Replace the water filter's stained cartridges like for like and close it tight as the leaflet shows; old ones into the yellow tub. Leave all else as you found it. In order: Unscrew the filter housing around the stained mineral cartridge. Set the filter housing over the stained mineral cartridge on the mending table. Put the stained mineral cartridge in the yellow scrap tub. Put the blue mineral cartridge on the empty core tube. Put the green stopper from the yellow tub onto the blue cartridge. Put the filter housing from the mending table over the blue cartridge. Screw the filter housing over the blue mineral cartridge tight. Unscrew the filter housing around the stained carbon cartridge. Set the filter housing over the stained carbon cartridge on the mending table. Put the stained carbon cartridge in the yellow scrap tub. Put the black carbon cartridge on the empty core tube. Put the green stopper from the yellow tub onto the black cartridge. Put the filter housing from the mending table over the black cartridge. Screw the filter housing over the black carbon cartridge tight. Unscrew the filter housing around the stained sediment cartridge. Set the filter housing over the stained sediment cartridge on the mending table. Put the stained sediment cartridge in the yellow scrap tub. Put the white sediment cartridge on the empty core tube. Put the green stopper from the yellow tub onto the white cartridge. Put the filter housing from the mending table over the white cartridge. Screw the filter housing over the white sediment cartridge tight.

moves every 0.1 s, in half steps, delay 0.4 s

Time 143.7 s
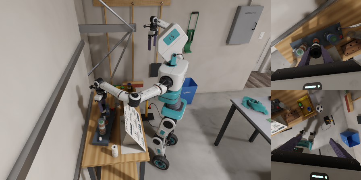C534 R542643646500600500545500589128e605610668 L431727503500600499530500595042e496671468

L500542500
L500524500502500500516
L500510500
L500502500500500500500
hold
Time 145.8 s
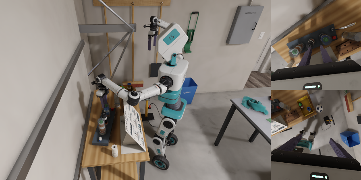C534 R542643646500600500545500589128e605610668 L435721518500600500530500596036e493669472

L529516613
L529518613
L529518611
L529520611e475498577
L529522611e479500582
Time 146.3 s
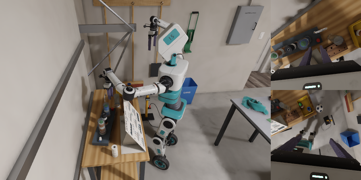C534 R542643646500600500545500589128e605610668 L444724549500600500530500596036e485668487

L531522611e484500583
L531522611e487506591
L529524609e493510596
L529526611e501512597
L529528609e509510598
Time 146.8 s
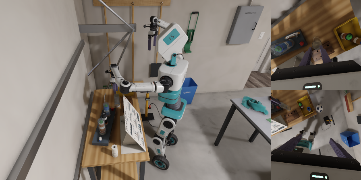C534 R542643646500600500545500589128e605610668 L453730580501600500530500596036e479668509

L528528607
L526528603
L521524582
L514516557
L506508527
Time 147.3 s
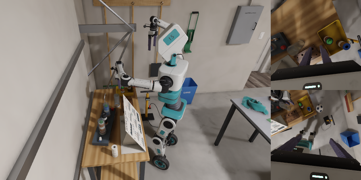C534 R542643646500600500545500589128e605610667 L462737610501600499530500596036e480671537

hold
hold
hold
hold
hold
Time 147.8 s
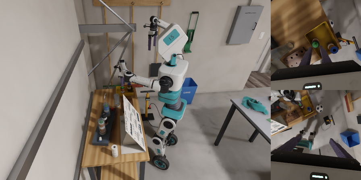C534 R542643646500600500545500589128e605610667 L465741623500600500530500596036e485673550

hold
L498520500
L498538498
L500534498
L500518500500500500464
L500508500
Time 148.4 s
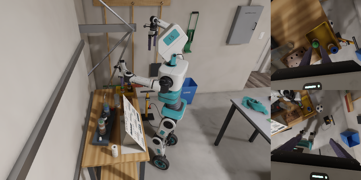C534 R542642645500600500545500589128e605610667 L465742622500600500530500596036e484674550

L500504500
hold
hold
hold
hold
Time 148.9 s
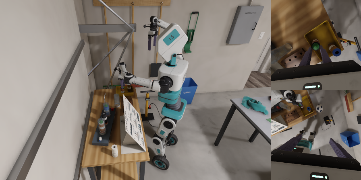C534 R542643646500600500545500589128e605610667 L465748622500600500530500595035e484677550

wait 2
L500474502
L498448498
L495432477500498500500
L489434450500496500500
L481450419500494500500
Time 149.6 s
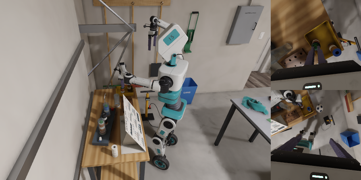C534 R542643646500600500545500589128e605610667 L465746622500600500530500596013e484676550

L474468395498492498500
L472478385498490498500
L472480385498490498500
L472480385498492500500
L472478385498492500500
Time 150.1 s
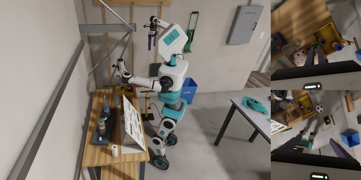C534 R542643646500600500545500589128e605610667 L461731606499600501525500597013e479668533

L472478385498490498500
L472478385500490498500
L474480385500492500500
L474480385498492500500
L472480385498490500500
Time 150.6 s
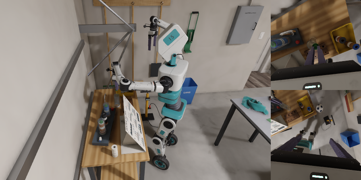C534 R542643646500600500545500589128e605610667 L452725574500600500517500599013e479667505

L472482385498490500500e531498434
L472488385498492500500e533496440
L472494385498492500500
L470500385500490500500
L470506385500490500500
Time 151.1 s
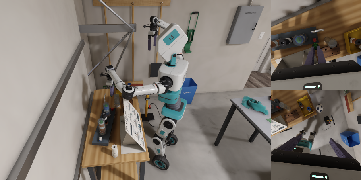C534 R542643646500600500545500589128e605610668 L444719543500600501508499600013e487667483

L473516389498492500500
L477524404498492500500
L484536439
L494544473498498502500
L499530492
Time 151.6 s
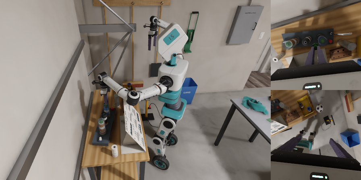C534 R542643645500600500545500589128e605610668 L436720511501600501500499600013e495669469

L500510500
hold
hold
hold
hold
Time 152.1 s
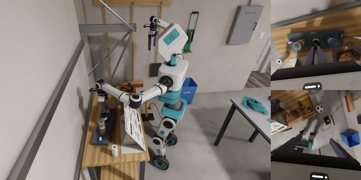C534 R542643646500600500545500589128e605610668 L433728503500600500497500600013e498672466

hold
L500502502
L500506502
L500510502
L500510500
L500510500
L500512500
L500512500
L500510500
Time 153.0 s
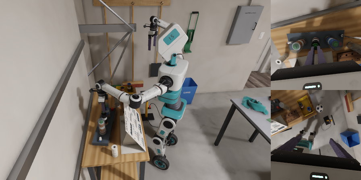C534 R542643646500600500545500589128e605610668 L433729503500600500497500600013e498672466

L500500500
hold
hold
hold
hold
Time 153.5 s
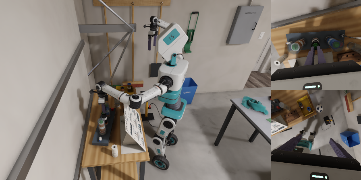C534 R542642646500600500545500589128e605610668 L433731503500600500497500600013e498673466

hold
L498502500
L496502499
hold
L499502496
L501502496
L502502498
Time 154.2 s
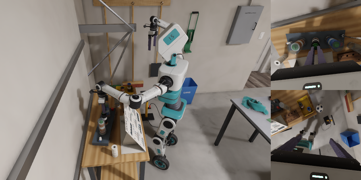C534 R542642646500600500545500589128e605610668 L433731503500600500497500600013e498673466

L504502501
L503502505
L499500506
L495500505
L494500501
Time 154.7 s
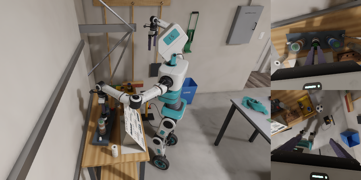C534 R542643646500600500545500589128e605610668 L434732503500600500497500600013e498673466

L494500499502500500500
L498500500
L500502500
hold
hold
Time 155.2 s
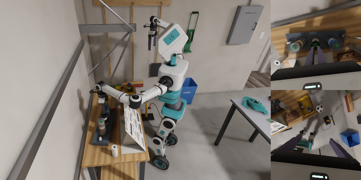C534 R542642645500600500545500589128e605610668 L433732503501600500497500600013e498673466

hold
L500504500
L500506500
L500508500
L500508500500500500520
hold
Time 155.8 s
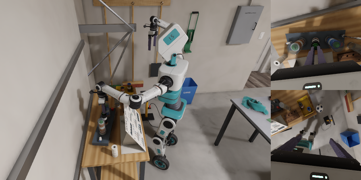C534 R542643646500600500545500589128e605610668 L433732503500600500497500600013e498673466

L500502500
hold
hold
L500500500
hold
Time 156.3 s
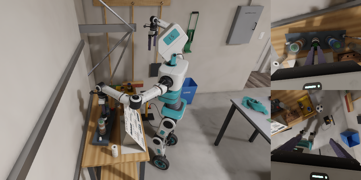C534 R542643646500600500545500589128e605610668 L433734503500600500497500600024e498673466

hold
L500476500
L501450504500500500540
L504438527500496500540
L511442552500490500540
L519466581500484500540
L524496602500478500540
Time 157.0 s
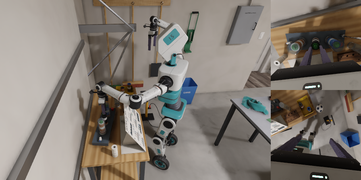C534 R542643645500600500545500589128e605610668 L434729503500600500497500600033e498672466

L525510610500476500529
L525514612500476500500e467490548
L527518613500476500500e466490554
L527522613500478500500e465500560
L525530610502478498500
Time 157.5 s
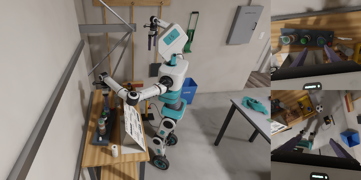C534 R542643646500600500545500589128e605610668 L439722526500600500481500598088e491670474

L526536607502478500500
L524540604502478500500
L523540598502478500500
L519532579500484500500
L513522554500490500500
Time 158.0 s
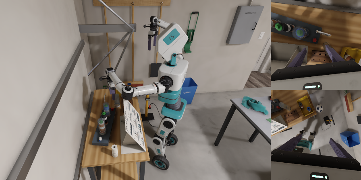C534 R542643646500600500545500589128e605610668 L447729556500600500460500592088e483670491

L506510527502494500500
hold
L500500500
hold
hold
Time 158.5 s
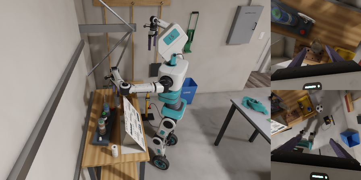C534 R542643646500600500545500589128e605610668 L451736575500600500448500585088e479673505

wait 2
L500526500
L500554500
L500568498
L500568500500500500460
L500550500
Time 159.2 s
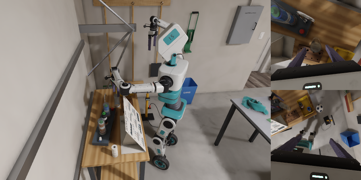C534 R542643646500600500545500589128e605610668 L451737575500600500448500585088e479674505

L500526500
hold
L500502500
hold
hold
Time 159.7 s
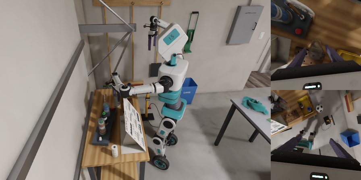C534 R542643646500600500545500589128e605610668 L451752575500600500448500585066e479680505

L500478498
L499448494500496500500
L493420479500488500500e503460478
L490406458500478500500
L484402441500470500500
L483404433500466500500
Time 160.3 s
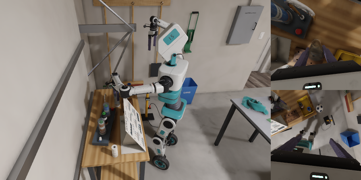C534 R542643646500600500545500589128e605610668 L451748574500600500447500585059e479678504

L481406431498464500500
L482406429498464500500
L480412425500462498500
L479420418500458500500
L477438406498452500500
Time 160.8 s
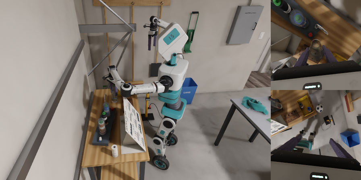C534 R542643645500600500545500589128e605609668 L447722559499600500425499567059e482667493

L472458395498446500500e526476459
L471480389498442500500e531482454
L471496387500442500500e528496455
L471512389500444500500
L472520395498446500500
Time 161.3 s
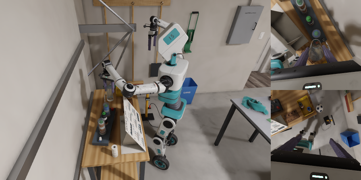C534 R542643646500600500545500589128e605610668 L440703535500600500404500529059e488661482

L479522418498458500500
L486520443498470502500
L492510473
L497502492
L500500500500500500500
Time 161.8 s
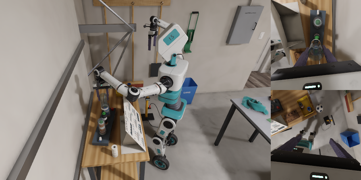C534 R542642645500600500545500589128e605610667 L432705506501600501402501479059e494663472

hold
hold
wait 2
L502522502
L501548504
L502568500
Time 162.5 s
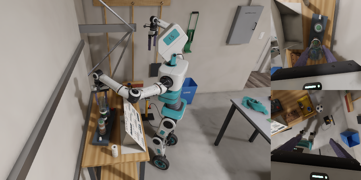C534 R542643645500600500545500589128e605610667 L431707503500600500404500473059e495663471

L500578500
L500582500
L500582500
L502576500
L502568500
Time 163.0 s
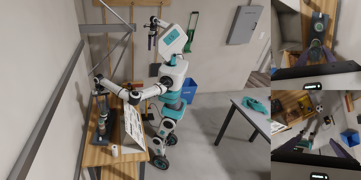C534 R542643645500600500545500589128e605610667 L432721503500600500404500473059e496668468

L500546500
L500524500
L500510500
hold
hold
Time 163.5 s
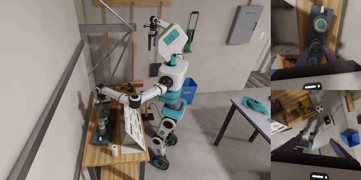C534 R542643645500600500545500589128e605610668 L432740503500600500404500473059e497673467

hold
L500502502500548500500
L499502504500598500500e502494500
L499502504500616500500
L499502504500618500500
L501502504500618500500
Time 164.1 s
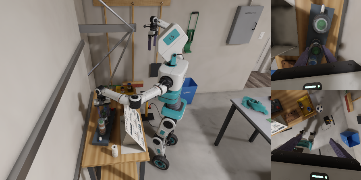C534 R542643645500600500545500589128e605610668 L432741503500600500401500486059e497673467

L502502502500618500500
L502502502500618500500
L502502502500618500500
L502502502500618500500e500496502
L502502502500618500500
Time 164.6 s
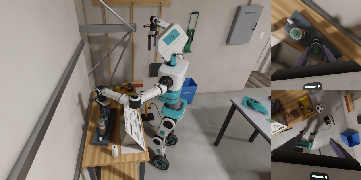C534 R542643645500600500545500589128e605610668 L431741503500600500442500582059e497673467

L502502502500616500500
L502502502500616500500
L502502500500618498500
L502502500500618498500
L502502500500616500500e502494500
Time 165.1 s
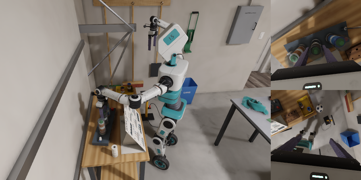C534 R542643646500600500545500589128e605610668 L431741503500600500547500589059e497673467

L502502500500616498500
L500502500500616498500
L500502500500616500500
L500502500500616500500
L500502500500616500500
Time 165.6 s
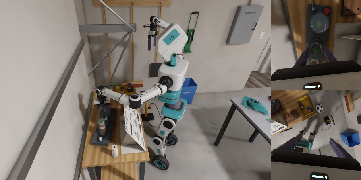C534 R542643646500600500545500589128e605610668 L432741503500600500600500498059e497673467

L500502500500616500500
L500502500500608500510
L498502500500570500500
L498502500500530500500
hold
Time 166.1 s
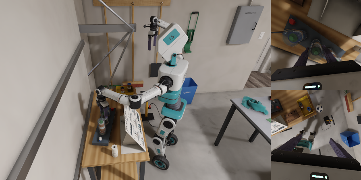C534 R542643645500600500545500589128e605610668 L432741503500600500543500410059e498674466

L498502502498492500500e499492504
L500500500498450500500
L500498500500408500500
L500500500500390500500
L500500500500386500500
